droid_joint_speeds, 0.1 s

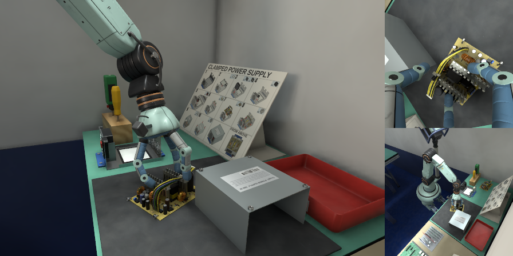R joints -5 5 123 -37 38 -81, 406 -56 60, 15 -34 -93, -39 84 -37, 76, tips 0 -46 147, 40 23 146, -40 23 147. Torso joints 93. Base. Camera 247 -522 330, 39 87 -31, 91 -41 1

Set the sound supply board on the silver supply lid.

[0.01, 0.06, 0.02, -0.06, -0.07, 0.07, 0.47, 0.000, 0.000, 0.000, 0.000, 0.000, 0.000, 0.000, 0.000, 0.000, 0.000, 0.000, 0.000, 0.00]
